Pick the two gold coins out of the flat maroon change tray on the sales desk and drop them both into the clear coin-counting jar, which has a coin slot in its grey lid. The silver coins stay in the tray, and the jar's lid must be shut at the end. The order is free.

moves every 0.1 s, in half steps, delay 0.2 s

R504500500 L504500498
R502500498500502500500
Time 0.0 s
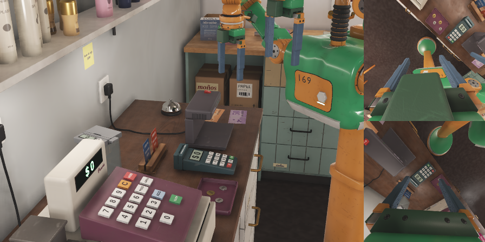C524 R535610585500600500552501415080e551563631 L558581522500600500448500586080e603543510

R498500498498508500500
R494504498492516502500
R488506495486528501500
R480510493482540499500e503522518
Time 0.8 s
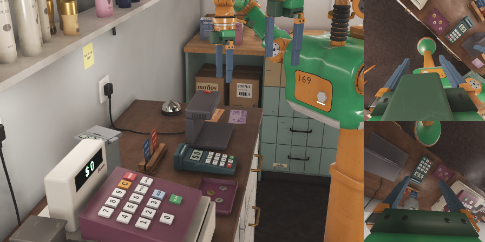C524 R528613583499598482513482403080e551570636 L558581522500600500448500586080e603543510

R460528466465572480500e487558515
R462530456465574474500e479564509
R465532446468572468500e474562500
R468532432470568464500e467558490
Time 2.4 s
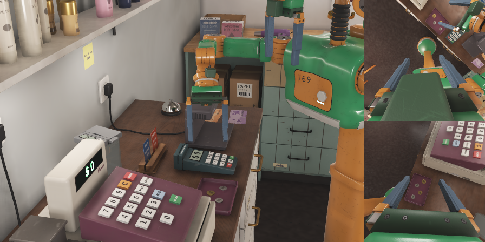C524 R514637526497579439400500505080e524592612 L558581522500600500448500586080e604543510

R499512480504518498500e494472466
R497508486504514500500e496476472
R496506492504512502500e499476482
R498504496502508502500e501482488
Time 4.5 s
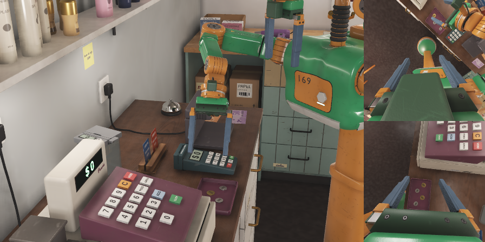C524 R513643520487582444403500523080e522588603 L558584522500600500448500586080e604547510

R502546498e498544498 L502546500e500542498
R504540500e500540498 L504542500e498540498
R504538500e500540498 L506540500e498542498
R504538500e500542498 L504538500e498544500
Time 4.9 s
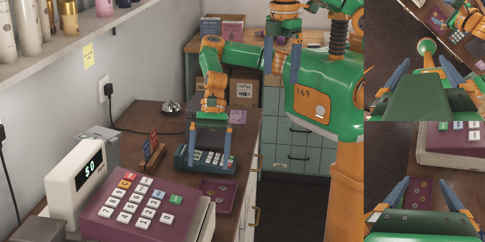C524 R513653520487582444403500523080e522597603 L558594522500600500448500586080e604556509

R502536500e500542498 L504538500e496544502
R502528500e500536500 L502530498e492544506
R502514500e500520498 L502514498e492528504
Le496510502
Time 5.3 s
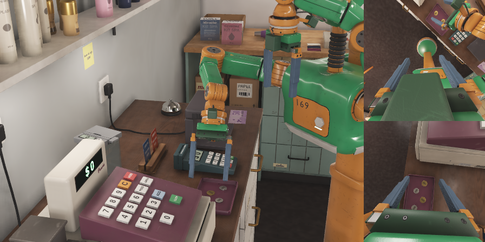C524 R513661520487582444403500523080e522604603 L558602522500600500448500586080e604562509

hold
hold
hold
R502516500500502500460
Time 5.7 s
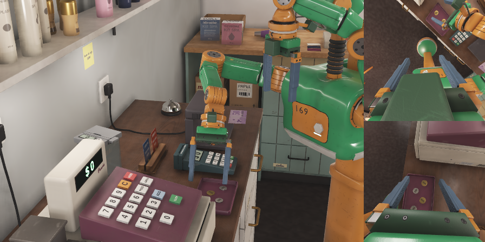C524 R513662520487582444403500523080e522606603 L558603522500600500448500586080e603566510

R502530500500502500460
R504540500500500500461
R504542498
R504538500
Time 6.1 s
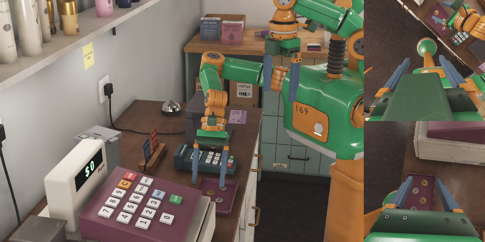C524 R513667520487582444403500524042e522609603 L558603522500600500448500586080e603566510

R504526500
R504514500
R504504500
hold
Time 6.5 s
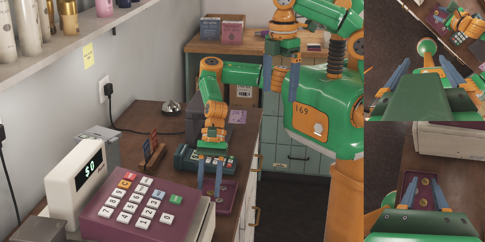C524 R513674520487582444403500523035e521612602 L558603522500600500448500586080e603566510

hold
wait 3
R500500500
hold
hold
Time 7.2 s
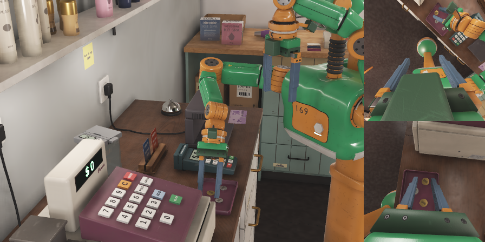C524 R513674520487582444403500523035e521612602 L558603522500600500448500586080e603566510

hold
R500504496
R498510494
R498514494
R498516496
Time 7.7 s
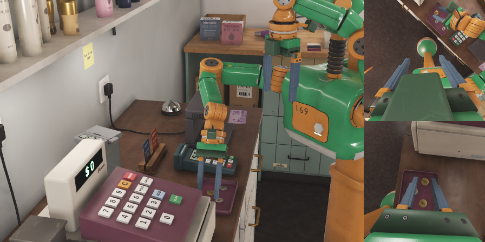C524 R512675519487582444403500523035e521612601 L558603522500600500448500586080e603566510

R500518496
R502516498
R502512500
R502510500
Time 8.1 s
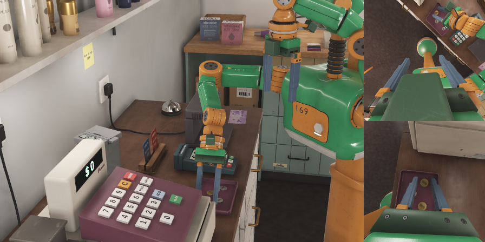C524 R512679519487582444403500523035e521614600 L558603522500600500448500586080e603566510

hold
hold
hold
R502502500502500500485
hold
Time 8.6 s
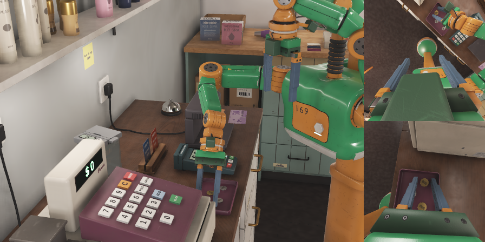C524 R512680519486582444403500523035e521615600 L558603522500600500448500586080e603566510

hold
hold
R502496500500504500500
R500484502500514500497
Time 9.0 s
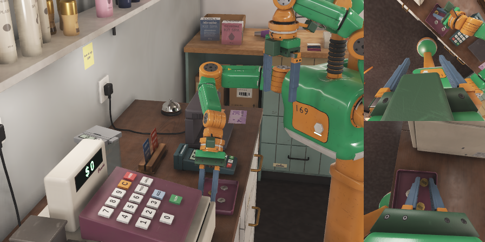C524 R512680519486582445403499523023e521615600 L558603522500600500448500586080e603566510

R494468508500526500500 L504500500
R483454517500538500500e502476504
R464442530500548500500e505466510 Le498502498
R443436547500554500500
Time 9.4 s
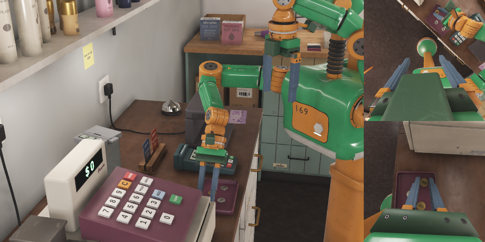C524 R510675520479582447407500537023e521612601 L558603522500600500448500586080e604565510

R428438560502556500500
R420442567502552500500
R416448571502548502500
R414454573502544502500
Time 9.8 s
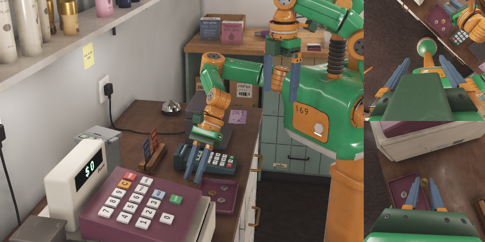C524 R498662531461582458428500569023e523606607 L558603522500600501448500586080e603566510

R414460573502542502500
R414462573502540502500e506488508
R414464573502538504500e504490504
R414468575502536504500e502492500
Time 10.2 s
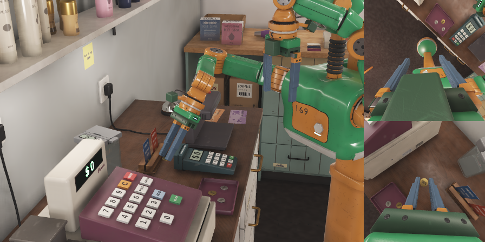C524 R480653546451582472452501588023e525604611 L558603522500600500448500586080e603566510

R413472577502536502500
R411474579502536502500
R420480571502534504500
R430486562504530504500
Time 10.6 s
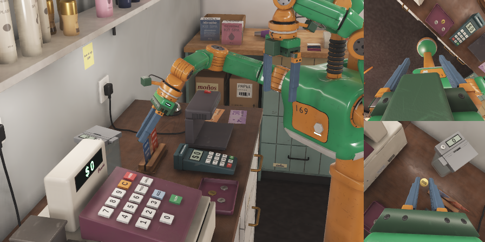C524 R462646562445583486477501597023e525603610 L558603522500600500448500586080e603566510

R447494547504526504500
R464502532502522504500
R479504521502516502500
R491502510
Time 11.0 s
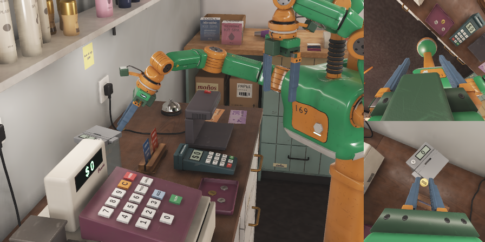C524 R448644574443582499498500600023e523603603 L558603522500600500448500586080e604566510

R500500502500502502500
hold
hold
R504502494502502502500
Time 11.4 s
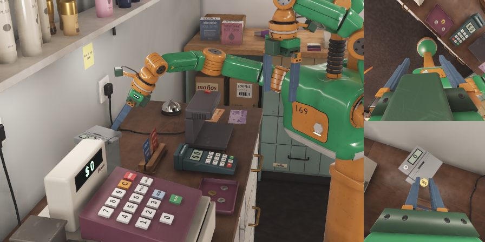C524 R446645576443582502503500600023e523604602 L558603522500600500448500586080e604566510

R507506488502504502500
R507510488
R506510492
R506508498
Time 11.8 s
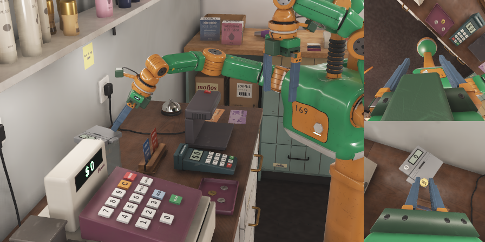C524 R446646575442582503505499600023e523604601 L558603522500600500448500586080e603566510

R504508500498500500500
R504506500
R504502500500500500512
hold
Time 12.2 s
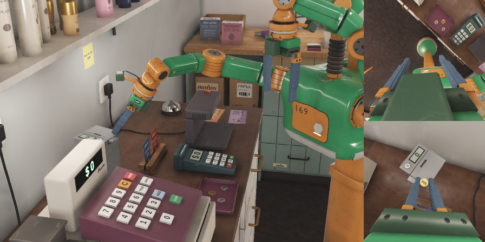C524 R446648574442582503505500600023e522605602 L558603522500600500448500586080e603566510

hold
hold
R506498498500500502500
R519492491503508512500
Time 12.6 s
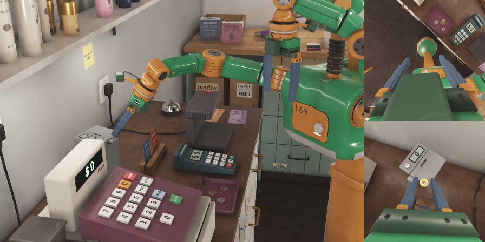C524 R446648574442582503505500600035e522605602 L558603522500600500448500586080e603566510

R531486482509514523500
R533484480533494526500
R531486482559470519500e501480478
R525488487575462512500e500480464
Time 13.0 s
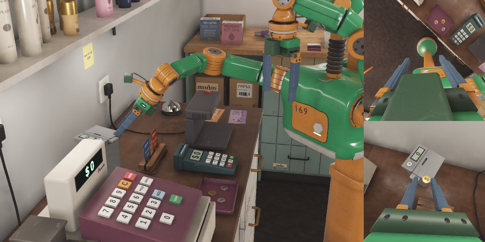C524 R451646572432572513508490599035e523603603 L558603522500600500448500586080e603566510

R516492493580466507500
R510496497584472501500
R504498500584476497500
R498502504585480491500e497524440
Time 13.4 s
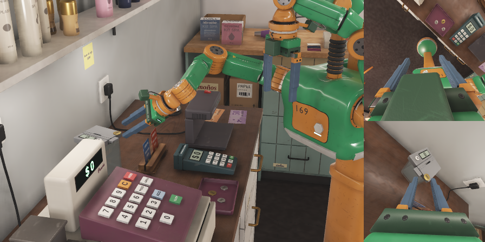C524 R454645570423555533487436576035e523601594 L558603522500600500448500586080e603566510

R494506508581484487500
R489510509561488485500e498536466
R489508509539490486500
R494504508519492491500
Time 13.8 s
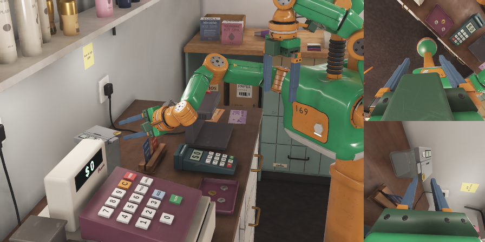C524 R452646571422538550473408528035e523606583 L558603522500600500448500586080e603566510

hold
hold
hold
R498502506
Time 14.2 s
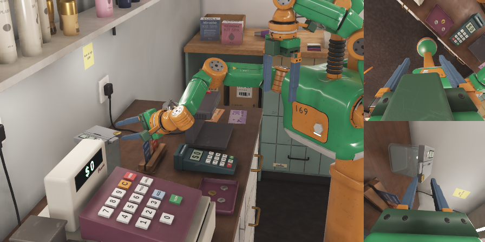C524 R451646572422537550468407520035e522607583 L558603522500600500448500586080e603566510

R493504514498502500500
R491504514
R492502508
R498500504
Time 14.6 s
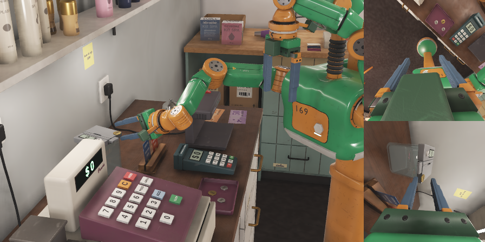C524 R449647574422538550468408521035e522608584 L558603522500600500448500586080e603566510

R502498502500500502465
R504498500
hold
hold
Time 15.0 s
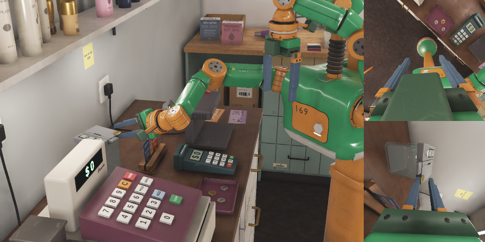C524 R448647575422538550469407521002e522608584 L558603522500600500448500586080e603566510

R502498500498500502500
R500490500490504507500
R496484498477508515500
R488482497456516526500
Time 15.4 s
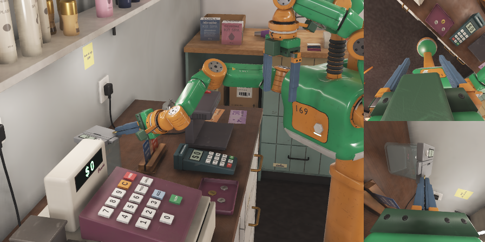C524 R448647575422537550471407524001e522608584 L558603522500600500448500586080e603566510

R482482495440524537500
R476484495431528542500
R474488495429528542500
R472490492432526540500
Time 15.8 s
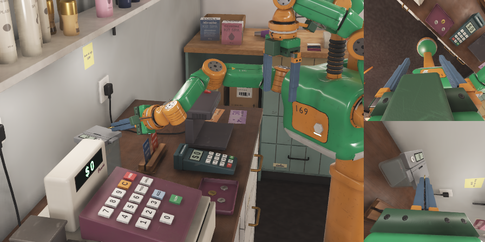C524 R444643574421538548500421561002e522609584 L558603522500600500448500586080e603566510

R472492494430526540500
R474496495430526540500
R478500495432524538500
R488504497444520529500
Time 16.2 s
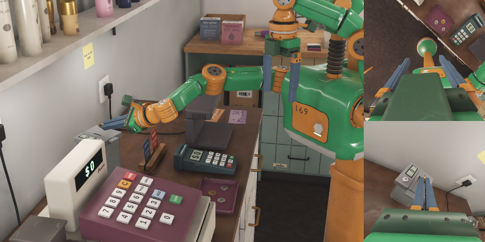C524 R437642573419538545533466588002e522613582 L558603522500600500448500586080e603566510

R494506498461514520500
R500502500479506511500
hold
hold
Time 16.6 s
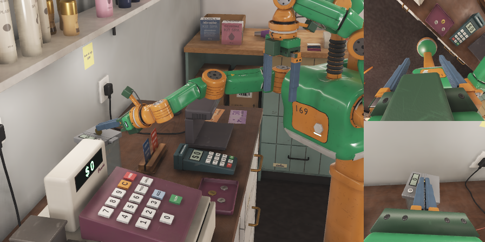C524 R434643573418537543546499589001e522615581 L559603522500600500448500586080e603566510

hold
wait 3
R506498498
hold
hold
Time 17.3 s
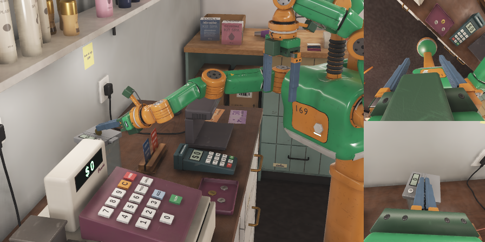C524 R434643573417537542545499589001e522615581 L558603522500600500448500586080e603566510

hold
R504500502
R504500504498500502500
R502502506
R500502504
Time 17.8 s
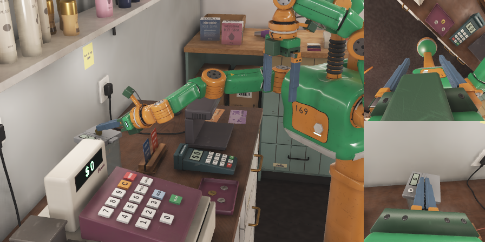C524 R435644573417537542545500589001e522615582 L558603522500600500448500586080e603566510

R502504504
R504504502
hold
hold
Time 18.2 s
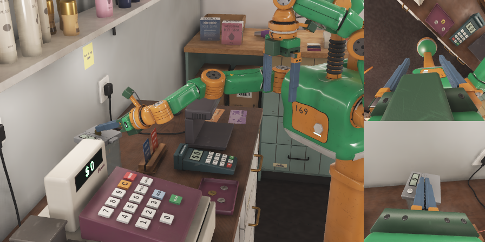C524 R434644574417537542545501589001e522615582 L558603522500600500448500586080e603566510

hold
R504500500500500500534
hold
hold
hold
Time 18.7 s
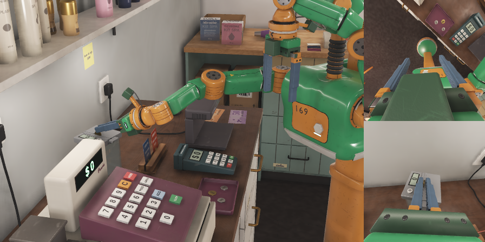C524 R434645574417537542545501589029e522616582 L558603522500600500448500586080e603566510

hold
R506496500
R512490497498500496500
R527478492495500490500
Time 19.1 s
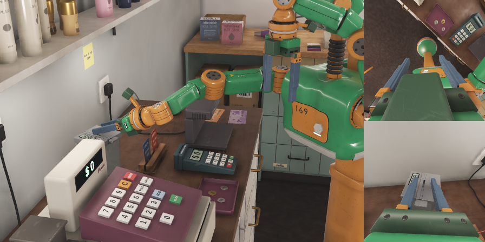C524 R434645574417537542545501589035e522615582 L558603522500600500448500586080e603566510

R551476479493498484500
R580480465491494479500
R601490458491492479500
R607500454491492481500e503472520
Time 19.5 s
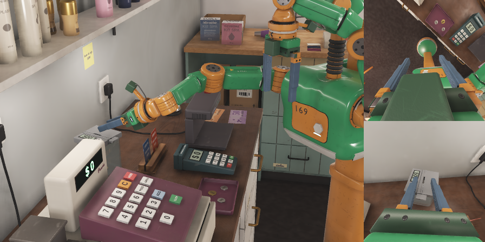C524 R444641569421548537543500590035e521609587 L558603522500600500448500586080e603566510

R607508454493492482500
R607516454495492482500
R607520452495490482500
R605524452493488482500e505486484
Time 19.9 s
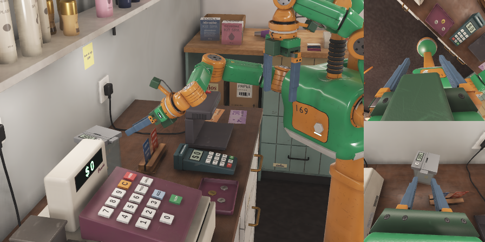C524 R465642559425559529536500593035e522605591 L558603522500600500448500586080e603566510

R605530454495488482500e507478478
R605534456495488482500e512470469
R603540456497486482500e512476465
R601548456497484482500e508496462
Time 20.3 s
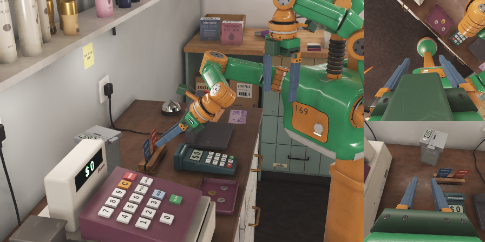C524 R487648549429568519527500596035e523601587 L558603522500600500448500586080e603566510

R599558458497482480500
R592566461497478480500
R578572468497478482500
R559570477497478484500
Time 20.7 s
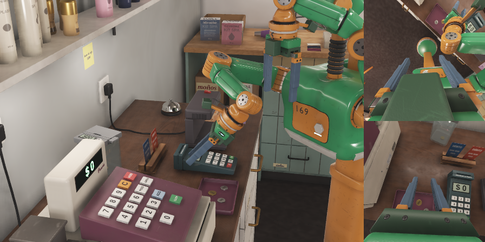C524 R506659540435576509513499599035e525602579 L558603522500600500448500586080e603566510

R539562486499480486500
R520550493501486490500
R510534497500490494500
hold
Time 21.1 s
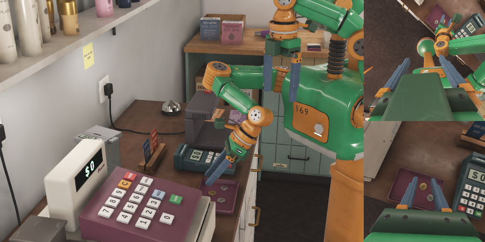C524 R514672536441581501500499600035e524609576 L558603522500600500448500586080e603566510

hold
hold
hold
hold
R500500502
